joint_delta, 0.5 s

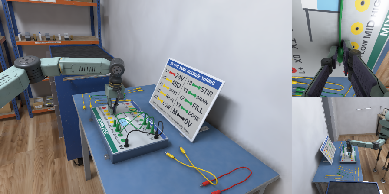R joints -40 103 92 80 84 97 65, 816 33 70, 0 17 -99, -97 25 4, 11. Torso joints 581. Base. Camera 302 -663 560, 67 61 -43, 69 -72 6

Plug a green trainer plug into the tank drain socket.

R414523409578450464419489
